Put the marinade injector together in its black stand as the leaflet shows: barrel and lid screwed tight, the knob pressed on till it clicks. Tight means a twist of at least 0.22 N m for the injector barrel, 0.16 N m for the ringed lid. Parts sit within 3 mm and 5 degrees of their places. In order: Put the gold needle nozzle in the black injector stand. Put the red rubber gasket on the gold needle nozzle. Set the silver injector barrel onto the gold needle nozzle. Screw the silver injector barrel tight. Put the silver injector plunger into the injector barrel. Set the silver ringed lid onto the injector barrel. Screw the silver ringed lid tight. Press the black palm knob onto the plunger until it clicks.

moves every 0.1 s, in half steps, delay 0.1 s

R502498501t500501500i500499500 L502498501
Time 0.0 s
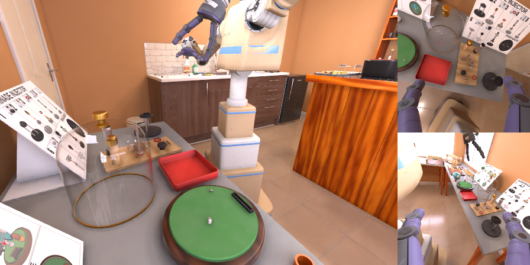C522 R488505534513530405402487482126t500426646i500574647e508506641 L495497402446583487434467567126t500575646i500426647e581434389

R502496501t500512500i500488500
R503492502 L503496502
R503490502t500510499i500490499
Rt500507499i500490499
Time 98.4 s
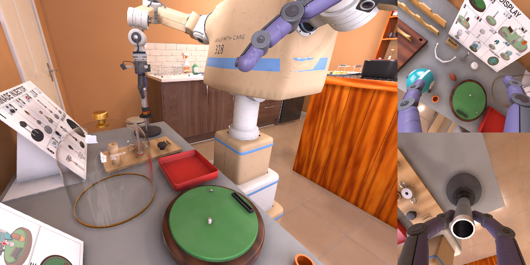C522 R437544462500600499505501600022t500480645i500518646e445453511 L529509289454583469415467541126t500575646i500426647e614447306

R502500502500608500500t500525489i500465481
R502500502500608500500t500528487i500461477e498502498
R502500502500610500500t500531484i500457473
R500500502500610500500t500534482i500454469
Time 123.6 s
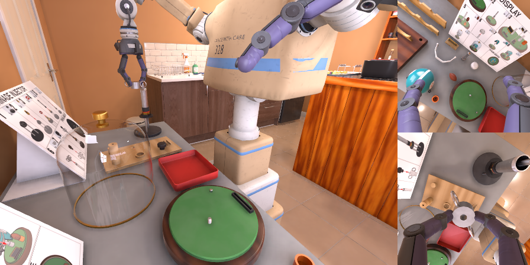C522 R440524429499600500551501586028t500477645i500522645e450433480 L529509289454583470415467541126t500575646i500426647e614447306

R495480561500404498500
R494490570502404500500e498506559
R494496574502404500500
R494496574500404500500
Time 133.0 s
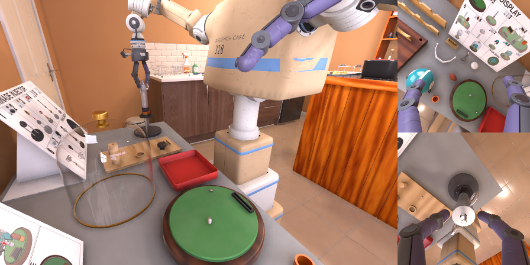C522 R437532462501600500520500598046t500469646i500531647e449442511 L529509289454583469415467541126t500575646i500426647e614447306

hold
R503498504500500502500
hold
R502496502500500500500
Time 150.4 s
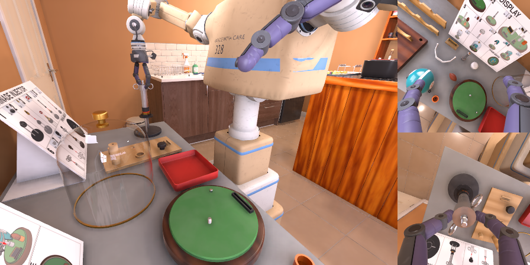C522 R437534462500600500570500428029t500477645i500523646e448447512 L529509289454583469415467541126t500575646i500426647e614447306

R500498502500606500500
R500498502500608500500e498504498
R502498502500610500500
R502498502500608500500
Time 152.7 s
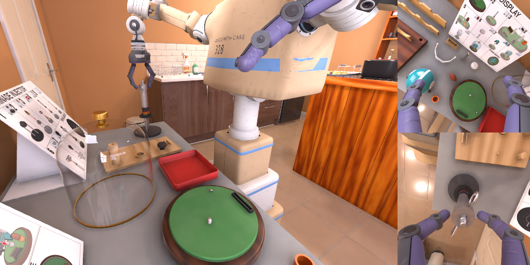C522 R437534462500600500422500437046t500468646i500531646e447449512 L529509289454583469415467541126t500575646i500426647e614447306

Rt500500501
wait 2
Rt500505500i500496500
hold
Rt500505500i500496500
Rt500505500i500496500
Rt500505500i500496500
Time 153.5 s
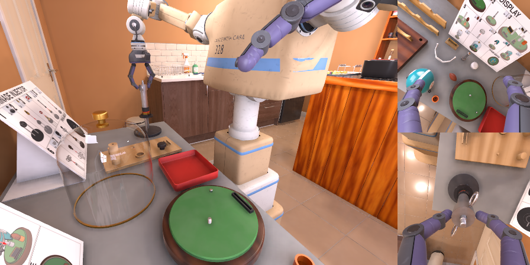C522 R437534462500600500422500437037t500474646i500527646e447449512 L529509289454583469415467541126t500575646i500426647e614447306

Rt500500499i500496501
Rt500502499i500499500
Rt500515495i500481493
Rt500528488i500464482
Rt500535482i500454472
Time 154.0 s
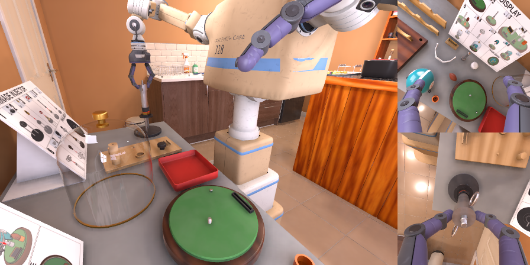C522 R437534462500600500422500437030t500477646i500523646e447449512 L529509289454583469415467541126t500575646i500426647e614447306

hold
R502496502500502500500t500533483i500454472
R502496502500506500500
R502498502500512500500
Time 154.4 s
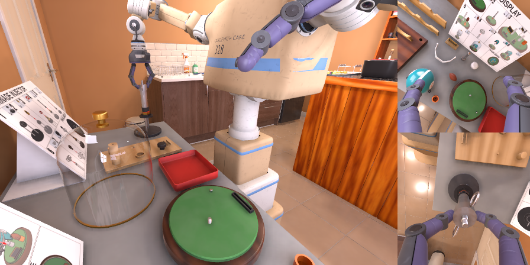C522 R437534462500600500421500438028t500479645i500523646e447449512 L529509289454583469415467541126t500575646i500426647e614447306

R502496502500514500500
R502496502500516500500
R502496502500512500500
hold
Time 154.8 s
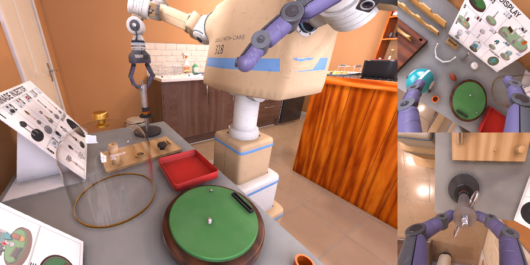C522 R437534462500600500416500446028t500479645i500523646e447449512 L529509289454583469415467541126t500575646i500426647e614447306

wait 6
Rt500517494i500473490
R502494500t500501500i500499500
Rt500498500i500502500
Rt500496500i500504500
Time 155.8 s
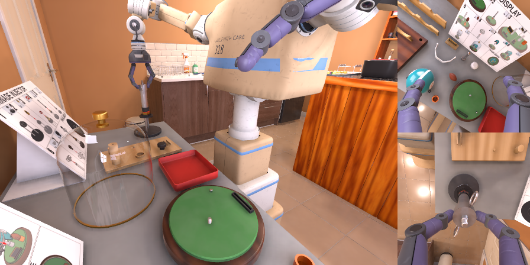C522 R437534462500600500415500447031t500477646i500525646e447449512 L529509289454583469415467541126t500575646i500426647e614447306

R500498502500502500500t500494500i500505500
R500498502t500493500i500505500
Ri500503500
hold
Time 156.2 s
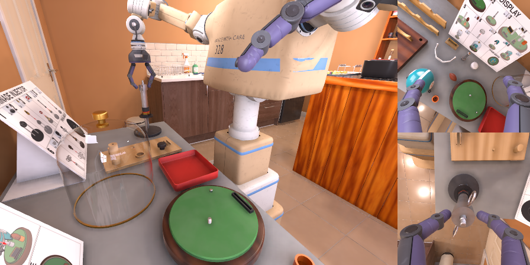C522 R437533462500600500415500448044t500470646i500530646e447449512 L529509289454583469415467541126t500575646i500426647e614447306

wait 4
R502500502
hold
hold
hold
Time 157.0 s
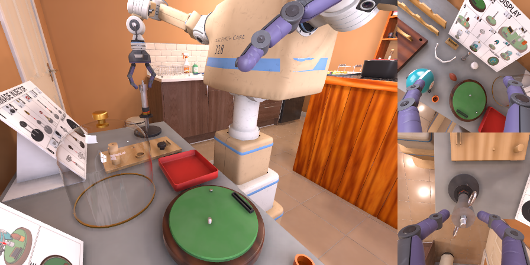C522 R437534462500600500415500448046t500468645i500531646e447449512 L529509289454583469415467541126t500575646i500426647e614447306

R502474502i500501500e508482499
R504452497e516462496
R517444475500494500500e515450476
R531450447500486500500e507450450
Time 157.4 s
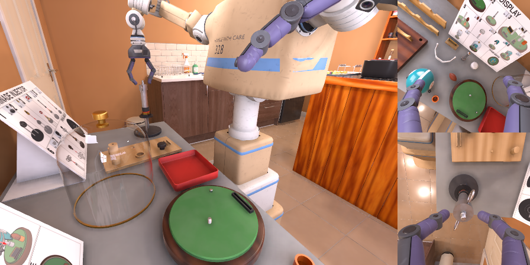C522 R438528461500600500415500447046t500468645i500531646e449445512 L529509289454583469415467541126t500575646i500426647e614447306

R547468418500478500500
R556488401500474500500
R560500394500472500500
R561508394500472498500
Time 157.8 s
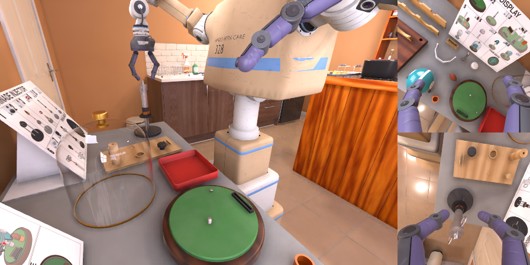C522 R449522440499600501427500432047t500468645i500531646e448435491 L529509289454583469415467541126t500575646i500426647e614446306

R554536409498470498500
R546568425498468498500
R533596447498470498500
R523608462498472500500
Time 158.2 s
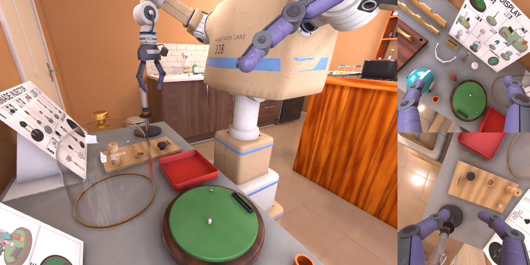C522 R458535423500600501443501418047t500468645i500531646e446441470 L529509289454583469415467541126t500575646i500426647e614446306

R520616469496472501500
R518614471496474501500e493576436
R518612471498474500500
R516602473498474500500
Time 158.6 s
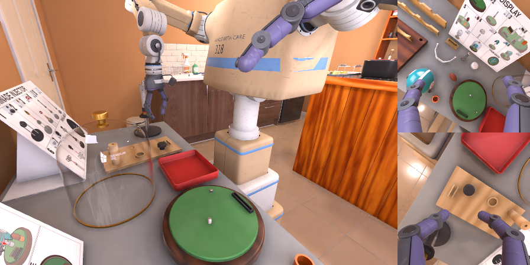C522 R462557417500600501458501409047t500468645i500531646e444454459 L529509289454583469415467541126t500575646i500426647e614446306

R513582480498480500500
R508556487496486501500
R503530495
hold
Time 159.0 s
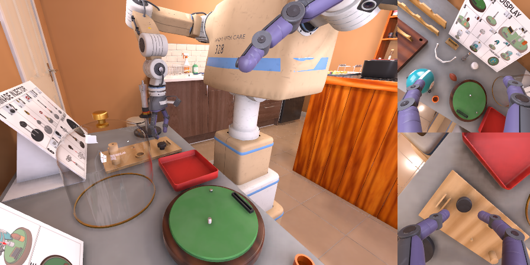C522 R465572412501600500471501404047t500468645i500531646e445467450 L529509289454583469415467541126t500575646i500426647e614446306

hold
hold
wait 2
R499498504
hold
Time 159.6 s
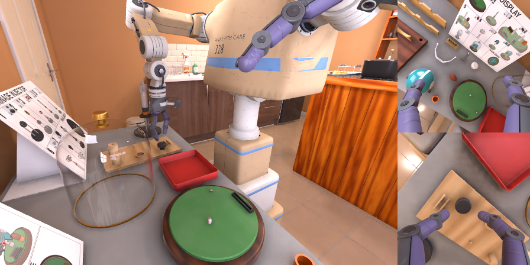C522 R464573412500600500471500404047t500468645i500531646e445468450 L529509289453583469415467541126t500575646i500426647e614446306

hold
hold
R502520502
R502542502e499548494
R501548504e496560503
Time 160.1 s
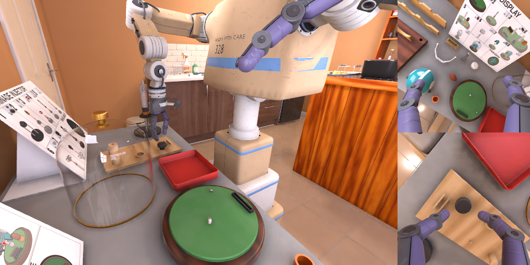C522 R464574412500600500471500404047t500468645i500531646e445469450 L529509289453583469415467541126t500575646i500426647e614446306

R501540504e500548500
R503524504
hold
R500500502
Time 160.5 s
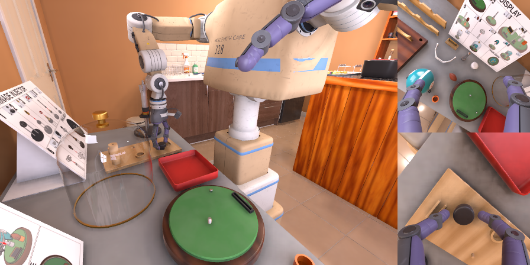C522 R464583413500600500471500404047t500468645i500531646e445479450 L529509289454583469415467541126t500575646i500426647e614446306

hold
Rt500505500i500494500
Rt500511500i500488500
Rt500511500
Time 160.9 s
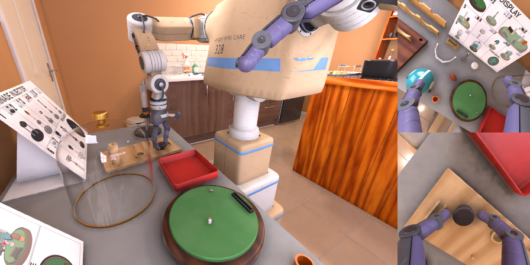C522 R464583413500600500471500404041t500471645i500528646e445479450 L529509289453583469415467541126t500575646i500426647e614446306

Rt500503500i500494499
Rt500513495i500478491
Rt500525489i500463481
Rt500530485i500458476
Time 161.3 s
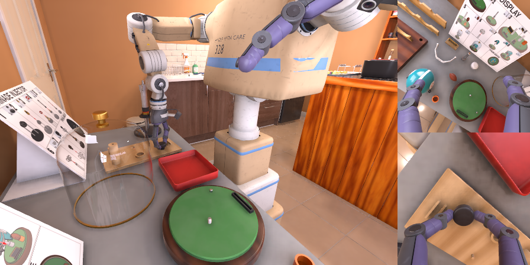C522 R464583412500600500471500404029t500477645i500522646e445479450 L529509289454583469415467541126t500575646i500426647e614446306

R500494502i500459477
R500490502t500530485i500458476
R501470506i500457476
R497448510t500529486
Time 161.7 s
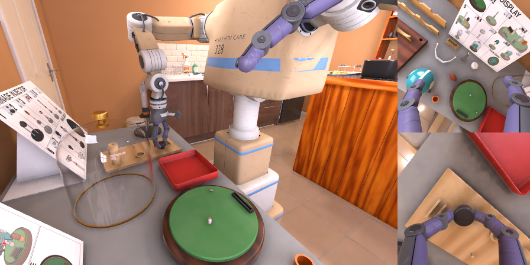C522 R464582413500600500471500404028t500478645i500522646e445478450 L529509289454583469415467541126t500575646i500426647e614446306

R488420526
R478402542
R472390557502502500500e485416567
R470390561e493416574
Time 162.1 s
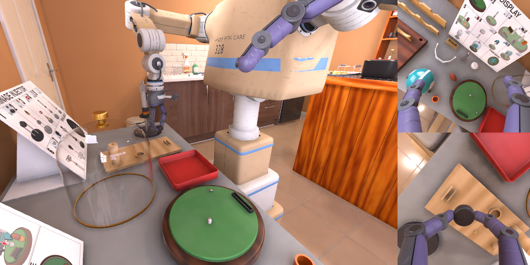C522 R461565418500600499470499404028t500478645i500522646e442467458 L529509289453583470415467541126t500575646i500426647e614446306

R469388563502504500500e498416587
R467388565e507424592
R467388565e515430593
R467388563502502500500e523438590
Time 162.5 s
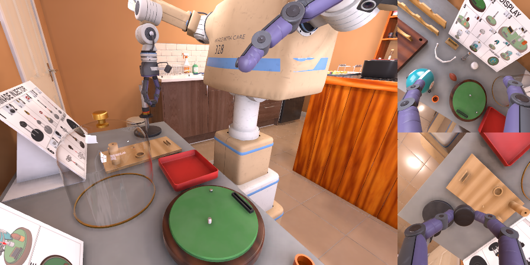C522 R454541432499600499468499405028t500478645i500522646e441450476 L529509289453583470415467541126t500575646i500426647e614447306

R467390563e538434583
R467388565502502498500e550432578
R469388563502504498500e558434568
R469396563e555446557
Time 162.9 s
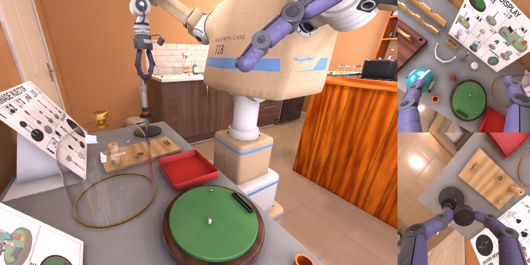C522 R447518445500600499467499406028t500478645i500522646e449436496 L529509289453583470415467541126t500575646i500426647e614447306

R464430570502502500500e546466550
R462472572502502500500e527490545
R468510561e507510533
R480530541502502500500
